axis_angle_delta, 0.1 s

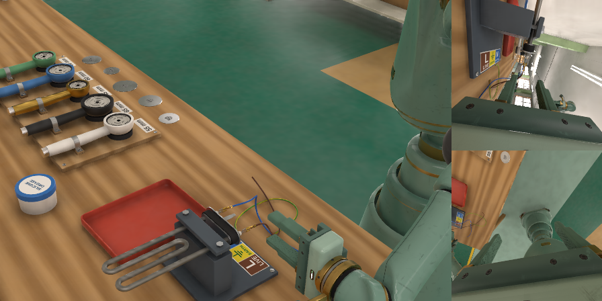R 406 66 392, 0 0 -100, 0 -100 0, 110. L 348 593 100, 76 -65 0, 0 1 100, 40. Camera 281 1353 753, 16 -82 -55, -98 -20 1

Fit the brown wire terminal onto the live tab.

right position: 0.0 0.0 0.0; rotation: 0.09 -0.98 -0.16 0.1
left position: -2.3 0.7 2.0; rotation: -0.45 -0.62 -0.65 0.2
